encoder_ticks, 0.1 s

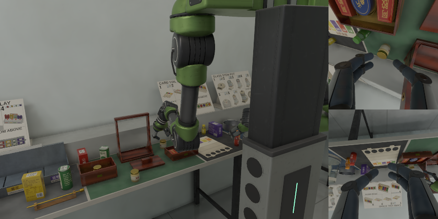R joints -44 -43 135 -57 -92 -35, 328 -201 166, 70 4 -71, -6 100 0, 20, tips 0 -19 146, 12 18 147, -12 18 147. L joints -15 11 92 -28 -83 -65, 630 103 119, 50 -31 -81, 6 95 -32, 43, tips 0 31 145, 12 -29 146, -12 -30 146. Torso joints 705. Base. Camera -577 626 664, 88 -39 -27, -42 -91 -4
1552,1564,3590,1397,1006,1645,20,0,-19,146,12,18,147,-12,18,147,1878,2169,3094,1727,1104,1312,43,0,31,145,12,-29,146,-12,-30,146,705,0,0,2048

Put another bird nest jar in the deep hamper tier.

1553,1564,3590,1397,1007,1644,20,0,-19,145,12,18,147,-12,19,147,1843,2273,2933,1642,1180,1151,43,0,31,145,12,-29,146,-12,-29,146,705,0,0,2048
